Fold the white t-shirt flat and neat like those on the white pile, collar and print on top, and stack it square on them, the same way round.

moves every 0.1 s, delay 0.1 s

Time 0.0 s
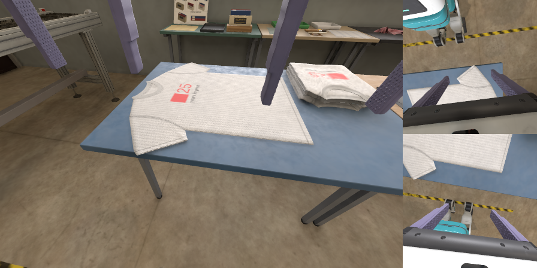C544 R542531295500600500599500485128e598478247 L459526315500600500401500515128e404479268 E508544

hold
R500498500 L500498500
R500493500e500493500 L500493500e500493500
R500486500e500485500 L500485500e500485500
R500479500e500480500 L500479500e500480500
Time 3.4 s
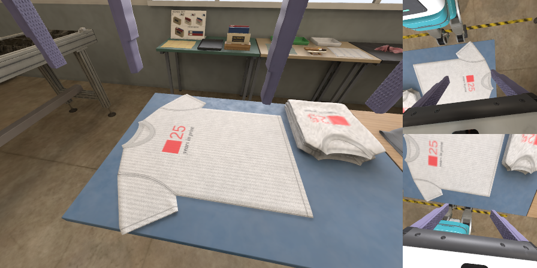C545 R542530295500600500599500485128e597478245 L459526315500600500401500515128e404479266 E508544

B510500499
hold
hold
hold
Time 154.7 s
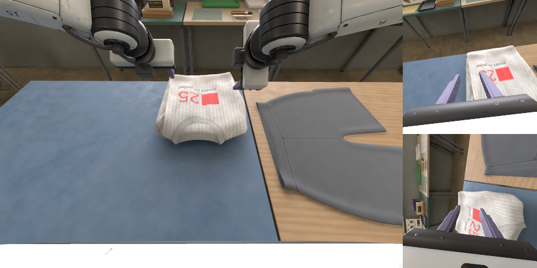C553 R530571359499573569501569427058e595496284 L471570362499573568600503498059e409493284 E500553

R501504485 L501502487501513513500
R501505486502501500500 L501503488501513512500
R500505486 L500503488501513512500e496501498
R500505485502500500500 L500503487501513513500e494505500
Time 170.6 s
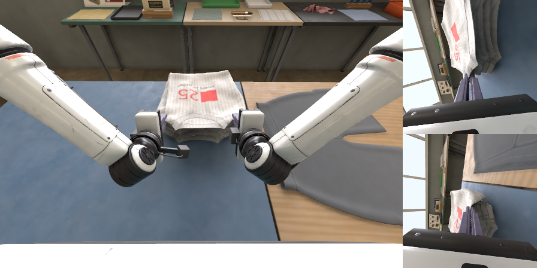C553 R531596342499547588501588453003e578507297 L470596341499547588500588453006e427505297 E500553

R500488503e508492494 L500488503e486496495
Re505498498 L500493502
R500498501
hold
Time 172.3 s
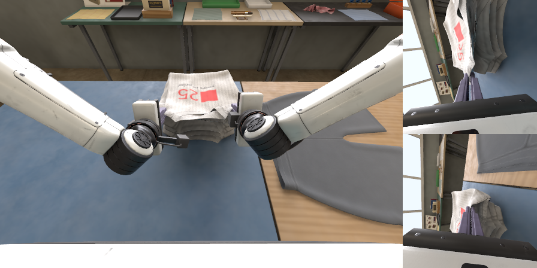C553 R530592349500553585500585447003e587506294 L471592343499550586500586450006e420504295 E500553

R498511516495500500500 L499509502499500500500
R498513514496499500500e503512503 L499509501498500500500
R498515511496499500500e505519504 L500510501
R499516509497500500500 L501509501499500500500
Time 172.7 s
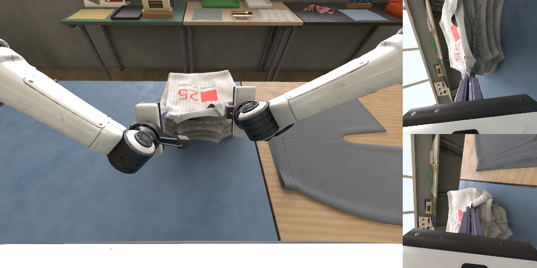C553 R529597356500558581501581442003e588511295 L470596344499552585500585448006e418508296 E500553

R499513506498500500500 L500507501
R500510503 L499505500
R501506501499500500500 L500503500
hold
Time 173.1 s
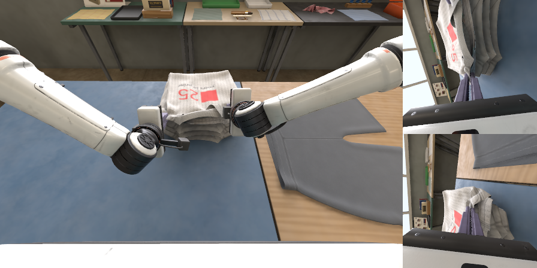C553 R529602359500561579501579439003e589516297 L470599344499553585500585447006e419511297 E500553

L500501501499500500500
hold
hold
L500500500
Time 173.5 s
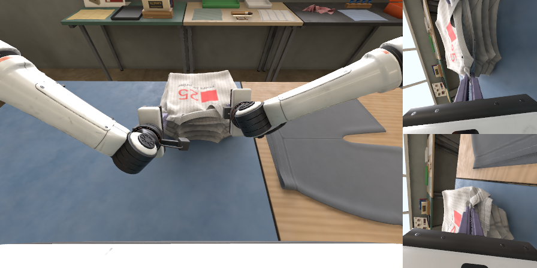C553 R529602359500561579501579439003e589516297 L470600344499554584500584446006e419511297 E500553

hold
R500503501
R498503501
R496503501
R493503501
R490503501
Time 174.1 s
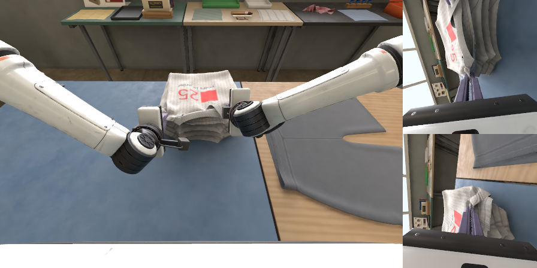C553 R528602359500561579501579439003e588516297 L470600344499554584500584446006e418511297 E500553

R488503501
R488503501
R488503501
R488503501
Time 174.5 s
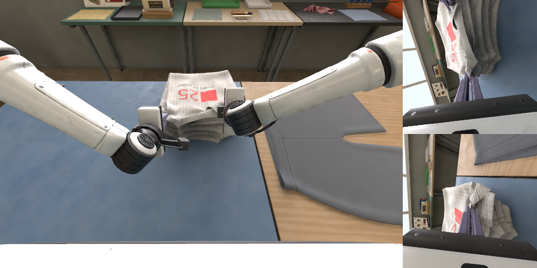C553 R524602360501561579501579439003e584517298 L470600344499554584500584446006e418511297 E500553

R490503501
R492503500
hold
hold
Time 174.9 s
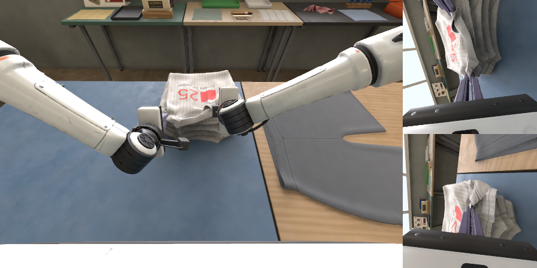C553 R521602360501561579501579439003e581518299 L470600344499554584500584446006e418511297 E500553

hold
hold
R495502500
R492502501
R489503502
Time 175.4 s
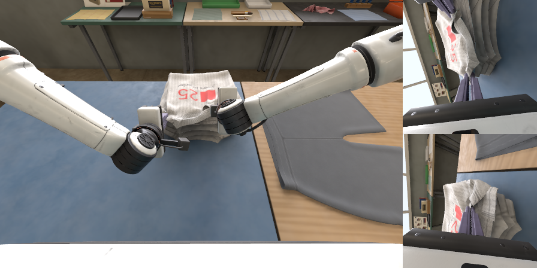C553 R520602361501561579501579439003e581518300 L470600344499554584500584446006e418511297 E500553

R487503502
R486503503
R487503503e489499502
R488502502
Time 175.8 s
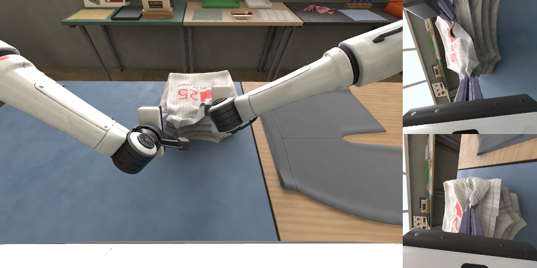C553 R515602362501561579501579439003e577519301 L470600344499554584500584446006e418511297 E500553

R491501501
R495498500
R499493499
R503488498
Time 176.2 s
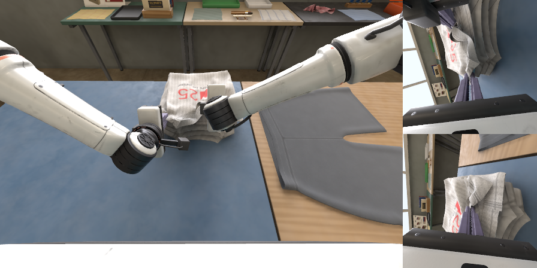C553 R512601362500561579501579439003e574518301 L470600344499554584500584446006e418511297 E500553

R506486496
R511487492
R517489488501500500500
R521492485503500500500
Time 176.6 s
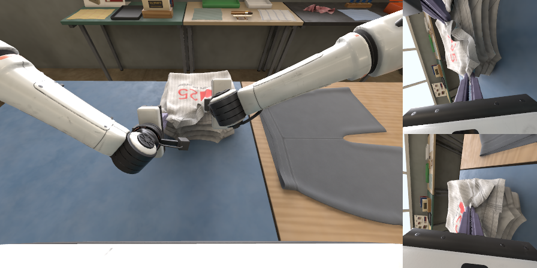C553 R516596360499561579501579439003e578514299 L470600344499554584500584446006e418511297 E500553

R522496483503500500500
R520499482503500500500e515497494
R518501482503501500500
R515502484503501500500
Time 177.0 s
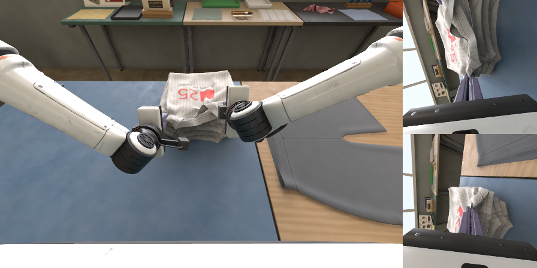C553 R525594352499558582501582442003e587512296 L470599344499554584500584446006e418511297 E500553

R513504486503500500500
R510504488503500500500
R506503491
R503501496501501499500
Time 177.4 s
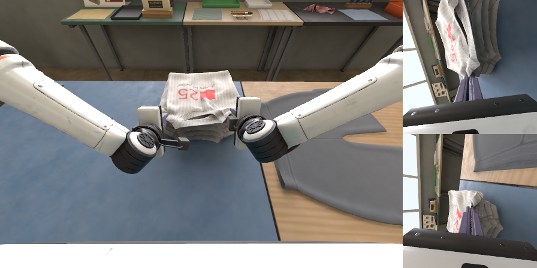C553 R530595346499554584500584446003e591514295 L470599344499554584500584446006e418511297 E500553

R501501499
hold
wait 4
R501501500
hold
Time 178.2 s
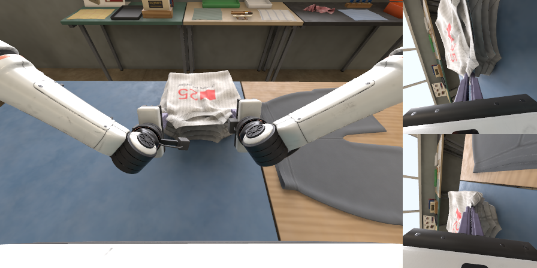C553 R530596345500553585501585447003e590515295 L470599344499554584500584446006e418511297 E500553

hold
hold
hold
R500502497501500500500 L500501498501500500500
R501504494502500500500 L500501495502500500500
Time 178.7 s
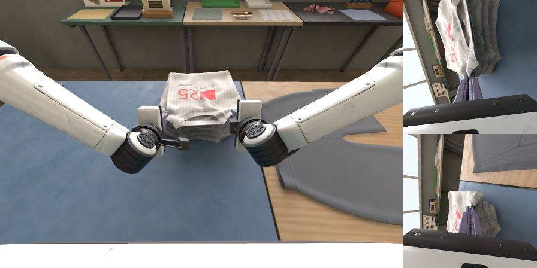C553 R531596345500553585501585447003e590515295 L470599344499553585500585447006e418511297 E500553

R501506490503500500500 L500502491502500500500
R501508487503500500500 L500503490503500500500
R501508486503500500500e493508506 L500503489503500500500
R502508487503500500500e490507505 L501503489503500500500
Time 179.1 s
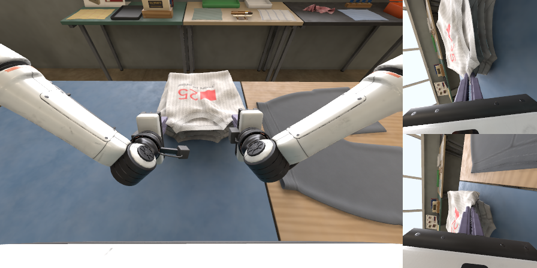C553 R531599341500550587501587450003e589519297 L470601340499550586500586450006e420513298 E500553

R502507489e485499505 L501502491
R501506492501500500500e482494504 L500502493502500500500
R500502496e487495502
Re495499500
